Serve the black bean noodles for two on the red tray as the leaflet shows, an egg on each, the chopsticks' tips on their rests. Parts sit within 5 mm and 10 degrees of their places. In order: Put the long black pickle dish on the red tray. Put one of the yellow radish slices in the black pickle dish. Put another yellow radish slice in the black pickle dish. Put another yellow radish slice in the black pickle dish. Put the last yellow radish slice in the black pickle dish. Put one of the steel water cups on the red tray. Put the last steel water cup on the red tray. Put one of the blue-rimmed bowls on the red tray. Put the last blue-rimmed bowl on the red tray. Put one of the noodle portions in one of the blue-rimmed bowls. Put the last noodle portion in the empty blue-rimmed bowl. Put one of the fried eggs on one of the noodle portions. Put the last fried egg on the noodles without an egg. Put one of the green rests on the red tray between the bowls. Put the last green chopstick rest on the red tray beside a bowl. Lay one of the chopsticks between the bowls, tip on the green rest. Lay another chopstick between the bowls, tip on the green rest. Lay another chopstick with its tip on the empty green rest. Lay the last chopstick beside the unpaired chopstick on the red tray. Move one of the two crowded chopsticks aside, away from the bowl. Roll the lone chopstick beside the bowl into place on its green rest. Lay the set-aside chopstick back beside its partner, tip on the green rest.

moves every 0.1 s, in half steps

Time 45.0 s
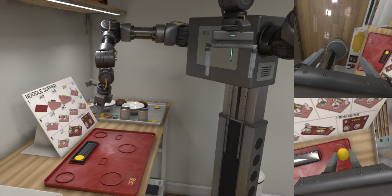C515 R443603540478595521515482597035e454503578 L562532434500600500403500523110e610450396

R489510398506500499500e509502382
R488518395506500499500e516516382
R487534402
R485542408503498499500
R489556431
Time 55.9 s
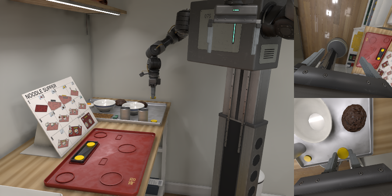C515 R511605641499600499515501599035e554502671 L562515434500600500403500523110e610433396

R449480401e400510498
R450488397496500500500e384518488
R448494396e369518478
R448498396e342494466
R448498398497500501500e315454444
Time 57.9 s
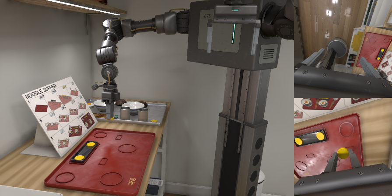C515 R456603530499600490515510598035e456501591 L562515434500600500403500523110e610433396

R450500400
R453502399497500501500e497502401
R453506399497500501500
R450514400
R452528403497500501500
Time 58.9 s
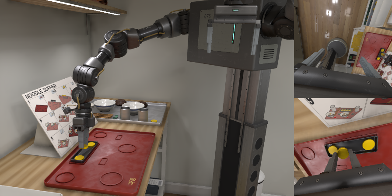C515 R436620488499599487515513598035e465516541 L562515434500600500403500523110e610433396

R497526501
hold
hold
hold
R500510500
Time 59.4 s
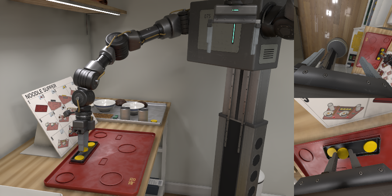C515 R436622488498599487515513598035e467519540 L562515434500600500403500523110e610433396

R500518500
R500520500
R498514499500500500507
R500510500
R502504501
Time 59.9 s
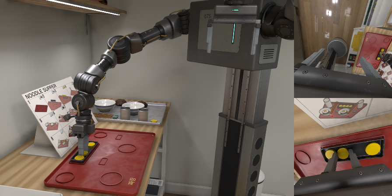C515 R436626488498599487515513598042e469522538 L562515434500600500403500523110e610433396

hold
hold
hold
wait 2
R500484500
R499464502
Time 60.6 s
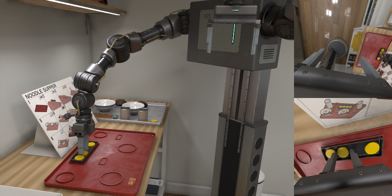C515 R436624488498599487514513598042e468521538 L562515434500600500403500523110e610433396

R500442507500498500500
R502426520502496501500
R506420542502492504500e458426570
R510424566503488507500
R513440587502482508500
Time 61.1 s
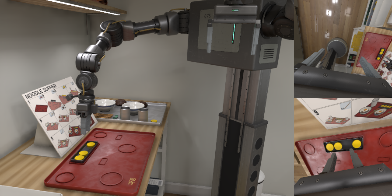C515 R437605499494599488507512599042e458505554 L562515434500600500403500523110e610433396

R516458598504480509500
R517474603504480509500
R521486606504478509500
R525496606502476511500
R529498604501476513500e504484605
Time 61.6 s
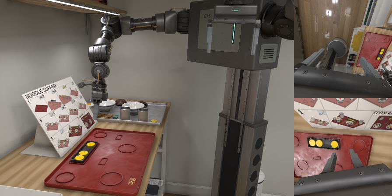C515 R442600523487599489488510599042e455497582 L562515434500600500403500523110e610433396

R534500602501478513500e511490602
R540500601501478513500e517492603
R546500596500476512500e527502607
R552500590500476512500e536514615
R558500587500476512500e546518614
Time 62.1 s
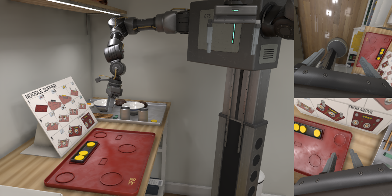C515 R453600550478596485465507594042e461497611 L562515434500600500403500523110e610433396

R563498583497476512500e557512612
R571500578497476512500
R578500571497476512500
R582500564495478511500
R585500561495478511500
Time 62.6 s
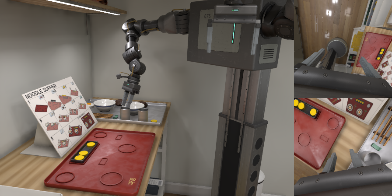C515 R475600572471593476444504583042e478499640 L562515434500600500403500523110e610433396

R584498554495478511500
R581498544494480510500
R580498542492482509500
R580498542494480510500
R583498541494480510500e511530502
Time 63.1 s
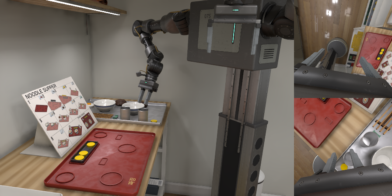C515 R497599584468589467429502571042e492499653 L562515434500600500403500523110e610433396

R590500541491480511500e505552496
R581516537494482510500e506570490
R552550523495488508500e507578485
R527578510e511576486
R509586501e511566486
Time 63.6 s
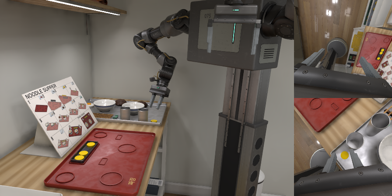C515 R512611591467585459422500563042e494515651 L562515434500600500403500523110e610433396

R503576499e512552489
R501556498e510536492
R503534499
R501516498
hold
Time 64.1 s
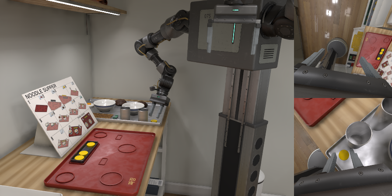C515 R512622591467585459422500563042e497524648 L562515434500600500403500523110e610433396

hold
R500514500
R503526499
R503522499
R500514500
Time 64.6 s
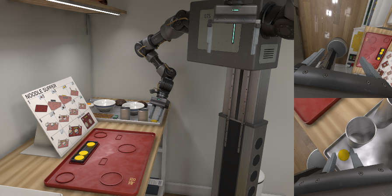C515 R512626591467585459422500563042e497527647 L562515434500600500403500523110e610433396

R500508500
R500506500
R500506500
R500506500
hold
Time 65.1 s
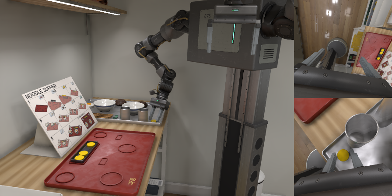C515 R512628591467585459422500563042e497528647 L562515434500600500403500523110e610433396

hold
R503500499500500500491
hold
R500502500
hold
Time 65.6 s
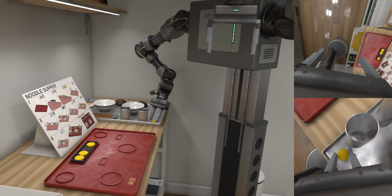C515 R512628590467585459422500563035e497528647 L562515434500600500403500523110e610433396

hold
hold
R500486500
R500466500
R500442500
R498422499
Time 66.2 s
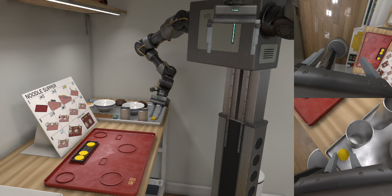C515 R512621591467585459422500563035e497524649 L561515434500600500403500523110e610433396

R495404497
R484402495500502500500
R454420483500510500500
R422448469499518502500
R404474460499522502500
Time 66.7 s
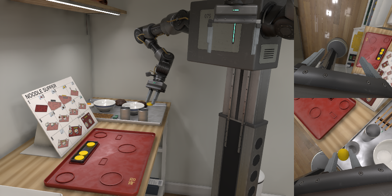C515 R503600587464585462427500568035e495506654 L562515434500600500403500523110e610433396

R401492458498522499500
R399498457500522500500
R401498454500524500500
R405498449500526500500
R407500445501526498500
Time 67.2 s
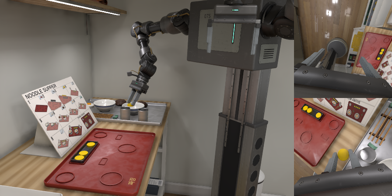C515 R477599575457585470444500583035e489503650 L562515434500600500403500523110e610433396

R411500439501526498500e444528443
R416500435501526498500
R423500427501528498500
R431502423501528498500
R439502416503528499500
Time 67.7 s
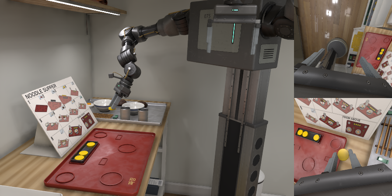C515 R454598556451585481465501594035e472512628 L561515434500600500403500523110e610433396

R448502410503528499500
R455502403503528499500e441522339
R464504401501526498500e456506342
R471506401501526498500e466484338
R479510399501526498500e478474334
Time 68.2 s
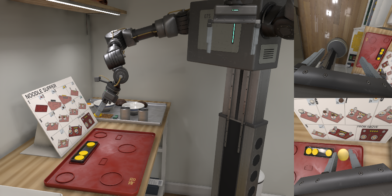C515 R442598533448585492487501599035e458515588 L561515434500600500403500523110e610433396

R481516400503524499500e492470338
R482524401502524501500e508488353
R485538405500522500500e525514371
R490556415500518500500
R494570439500514500500
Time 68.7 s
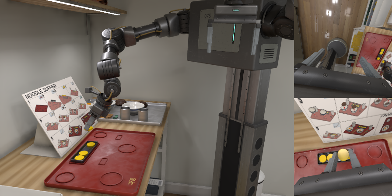C515 R436607504448585505510500599035e461515551 L562515434500600500403500523110e610433396

R499574461500508500500
R500564481500504500500
R503546495
R503526502
hold
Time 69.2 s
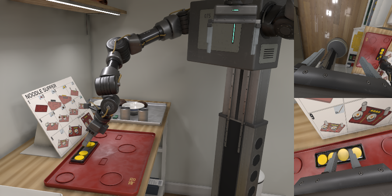C515 R436620498448585508515500599035e468524543 L562515434500600500403500523110e610433396

R499502502
hold
R500502500
R502510501
R502518501
